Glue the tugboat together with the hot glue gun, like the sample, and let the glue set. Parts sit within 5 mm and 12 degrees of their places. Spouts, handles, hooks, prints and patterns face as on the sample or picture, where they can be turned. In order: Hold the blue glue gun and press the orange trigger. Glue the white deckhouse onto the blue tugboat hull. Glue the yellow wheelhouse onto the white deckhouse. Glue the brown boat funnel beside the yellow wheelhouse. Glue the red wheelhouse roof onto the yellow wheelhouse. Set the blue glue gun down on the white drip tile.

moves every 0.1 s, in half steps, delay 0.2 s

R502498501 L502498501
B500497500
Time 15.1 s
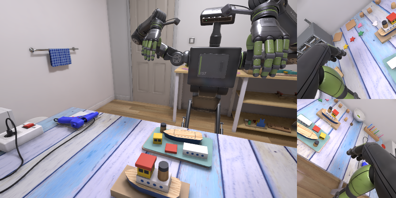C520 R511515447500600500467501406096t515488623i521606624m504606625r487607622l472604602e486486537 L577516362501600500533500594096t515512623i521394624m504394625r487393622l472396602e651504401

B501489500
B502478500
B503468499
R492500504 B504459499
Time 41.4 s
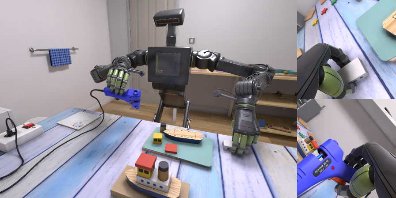C520 R475544387486573434529439426044t515513624i521571626m504573625r487576621l472569609e423544489 L583589368500600500538500592036t515480624i524429625m506429625r490460564l479461557e648535443

R558478480482490506500 L497440503m500508498r500500497l500500498
R578474473478488508500 L497428503500504500500r500499497l500500498
R588474468475486508500 L499424504500512500500
R595480466477486507500e559518450 L496434505498522499500r500499498l500499498e500478497
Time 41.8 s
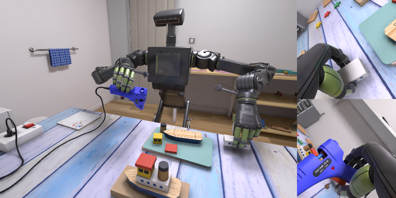C520 R483541383487567427535434434044t515513624i521571626m504573625r487576621l472569609e427547485 L583581369500600500538500592035t515480624i523429625m507430625r490460560l479460554e649533443

R597488466479490506500e566518451 L493454505498530499500
R597496466485492506500 L492470506500534500500
R597508466490494502500 L492480506500536500500r499499499l500499499
R592516469494496501500 L492484506500534500500
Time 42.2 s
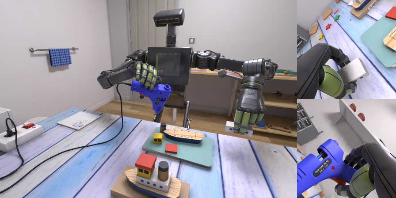C520 R504537375491553416545427449044t515513624i521571626m504573625r487576621l472569609e440551474 L582568369500600499552500586035t515480624i523429625m507430625r490459557l479459552e649529443

R587520473 L492486506500534500500
R568516480497500500500e565508478 L494488508500534500500r500498499
R546512488 L494490508500534500500
R523504493 L492490506500530500500
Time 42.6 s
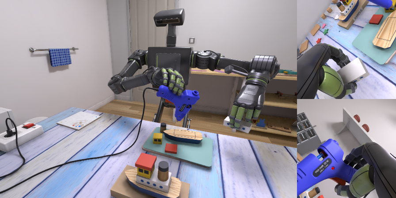C520 R524540367492549413547425454044t515513624i521571626m504573625r487576622l472569609e458555466 L581565370500600500572500569035t515480624i523429625m507430625r490458556l478458551e648529442

R506500499 L493492505500520500500
L496494505500512500500
hold
hold
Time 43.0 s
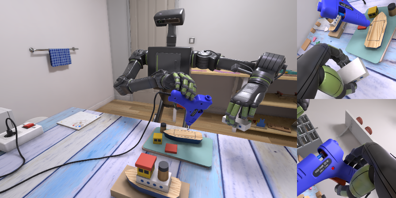C520 R531542365492548413548425454044t515513624i521571626m504573625r487576622l472569609e465556464 L580563371500600500585500552035t515480624i523429625m507430625r490457556l478458551e646530440

hold
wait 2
R495496503
hold
hold
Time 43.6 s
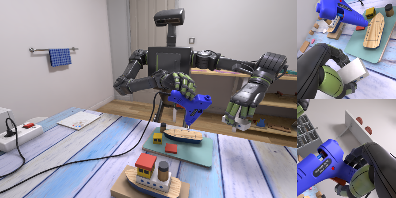C520 R531542365492548413547425455044t515513624i521571626m504573625r487576622l472569609e464556464 L580563371500600500587500550035t515480624i523429625m507430625r490457556l478458551e646530440

hold
R500506503
R502516501
R501524498
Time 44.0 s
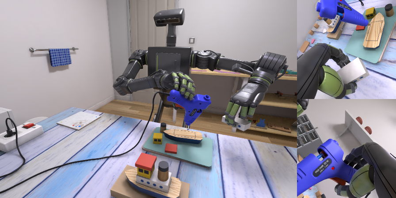C520 R530542365492548413547425455044t515513624i521571626m504573625r487576622l472569609e464556464 L580563371500600500587500550035t515480624i523429625m507430625r490457556l478458551e646530440

R501528498
R502526501
R500518503
R499508502
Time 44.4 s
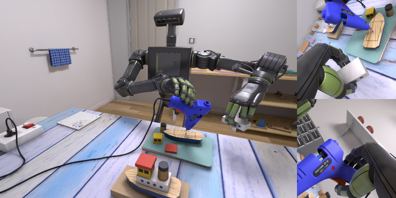C520 R531547364492548413547425455044t515513624i521571626m504573625r487576622l472569609e466559465 L580563371500600500586500550035t515480624i523429625m507430625r490457556l478458551e646530440

Rr501498500l501499500
hold
hold
R493496505t500527495i500489497m500491497r500496499
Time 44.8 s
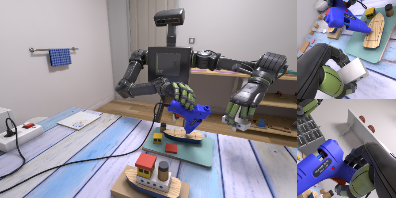C520 R531550364492548413547425455044t515513624i521571626m504573625r487576622l473569609e466561466 L580563371500600500586500550035t515480624i523429625m507430625r490457556l478458551e646530439

R488496506t502540489i500482494m500487496r500494499
R486498504t502541488i500481494l500499500
R488498506t503541487i499480494m501485495l500498500
R487496507t502539488r501494499
R485496506l500498500
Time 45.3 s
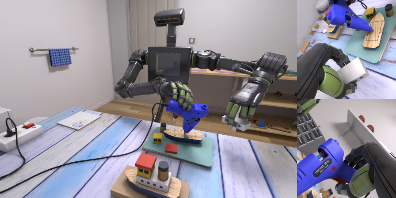C520 R529550364492548413547425455039t515516624i521569625m504572625r487574621l473569609e465561467 L580563371500600500586500550035t515480624i523429625m507430625r490457556l478458551e646530440

R485498506r500494499l500498500
R488498506
hold
R497496503
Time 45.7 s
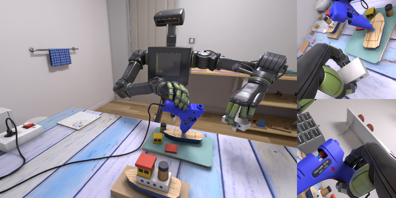C520 R527550365492548413547425455034t515519624i520567624m504569624r488572621l472566609e462562468 L580563371500600500587500550035t515480624i523429625m507430625r490457556l478458551e646530440

hold
hold
Rm500489496r501495499l500499500
hold
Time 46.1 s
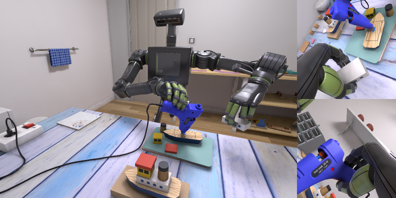C520 R526550365492548413547425455032t516521624i520566624m504569624r487571621l472565609e462562468 L580563371500600500587500550035t515480624i523429625m507430625r490457556l478458551e646530440

R499492502t501529491i500485495m500490497
R499482502t500522494i500489497m501492498r500497500l500501500 Lt501487498i500505499m499507498
R496468505t499518496i500491498m501494498 L495496503498498499500
R481446510497502500500t499515497i500493498m500495498r500498500e478468490 L486498504498494499500
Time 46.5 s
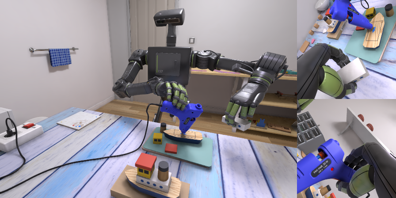C520 R526550365492548413548425455032t516521624i520566624m504568624r488570621l472565609e462561468 L580563371500600500586500550035t515480624i523429625m507430625r490457556l478458551e646530440

R459438518494506501500t499513498i500494499m500495499 L474500507499486502500t501488498
R433452528492508504500t499512498i500496499m500496499 L458502510500476500500
R414466533488512506500t499512498 L449502512500468500500
R404474535486514504500t499512498i500497499m500497499r500498500e442508540 L443502513500466500500
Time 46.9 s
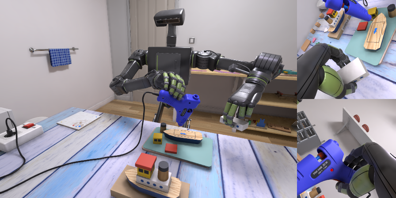C520 R522540367490546412547424455034t515518624i521566625m504568624r487570621l472566609e457556467 L577564371500600500584500555036t515480624i524429625m506430625r490457556l478458551e646530439

R406476537486514504500t499512498r500499500 L442504515500464500500
R407476535488512506500 L443504513500464500500
R407478535488512506500t499512498i500497499 L443504513502464501500
R407476535485514506500e451504548 L443502513502464501500
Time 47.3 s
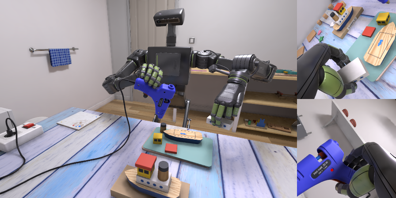C520 R504535373481538410546422458037t515516625i521567625m504569625r487571621l472566609e444558475 L567565373500600500570500571036t516480624i524429625m506430625r490457556l478458551e642531436

R407476535485514506500 L440504513500464500500
R407474535486514504500i500497500m500497499 L440508513500464500500
R408476534488514506500t500512499 L440512513500466500500e444506467
R415478531488512506500 L443526516500472500500
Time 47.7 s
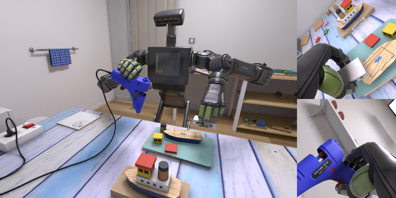C520 R481529381470526408546420462038t515515624i521567625m504569625r487571621l472566609e433559487 L553567376500600500545500589036t516480624i524429625m506430625r490457556l478458551e633533429

R428482529489510504500 L450534514500480500500
R450486521493508502500e482498529 L468534510500490500500
R470490512496506502500e487494516 L485522506
R489494507 L496510505
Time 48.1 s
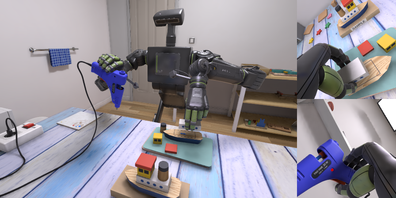C520 R462525388461517410545418465040t515514625i521568625m504570625r487572622l472566609e426560498 L541572379500600500526500597036t516480624i524429625m506430625r490457556l478458551e621536423

hold
Lt500488498m500506499
hold
hold
